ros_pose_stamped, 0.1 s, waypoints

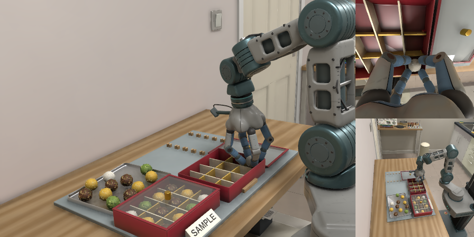R 389 -243 63, -11 -11 -99, -70 -70 15, 33, tips 0 -26 157, 25 0 157, 0 26 157, -26 0 157. Base. Camera -88 697 520, 59 -75 -30, -80 -60 -5
pose: {position: {x: 0.3892, y: -0.2435, z: 0.0633}, orientation: {x: 0.922, y: -0.380, z: -0.030, w: 0.071}}
gripper: {position: 0.0326}
thumb: {thumb_x: 0.0000, thumb_y: -0.0255, thumb_z: 0.1566}
index: {index_x: 0.0254, index_y: 0.0000, index_z: 0.1570}
middle: {middle_x: 0.0000, middle_y: 0.0261, middle_z: 0.1571}
ring: {ring_x: -0.0256, ring_y: 0.0000, ring_z: 0.1572}
base: {forward: 0.0000, left: 0.0000, turn_left: 0.000}

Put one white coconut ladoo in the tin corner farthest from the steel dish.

pose: {position: {x: 0.4093, y: -0.2268, z: 0.0906}, orientation: {x: 0.922, y: -0.379, z: -0.026, w: 0.072}}
gripper: {position: 0.0332}
thumb: {thumb_x: 0.0000, thumb_y: -0.0256, thumb_z: 0.1568}
index: {index_x: 0.0256, index_y: 0.0000, index_z: 0.1570}
middle: {middle_x: 0.0000, middle_y: 0.0263, middle_z: 0.1571}
ring: {ring_x: -0.0259, ring_y: 0.0000, ring_z: 0.1573}
base: {forward: 0.0001, left: 0.0000, turn_left: -0.001}
